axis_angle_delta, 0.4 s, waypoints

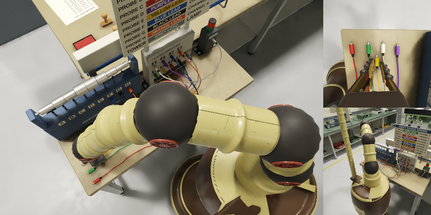R 440 442 23, 11 4 -99, 99 2 11, 19. Camera 146 345 986, 32 -25 -92, -58 -81 2

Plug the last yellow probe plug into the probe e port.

position: -0.1 0.0 0.0; rotation: -0.16 -0.49 -0.86 0.5; gripper: 0.0
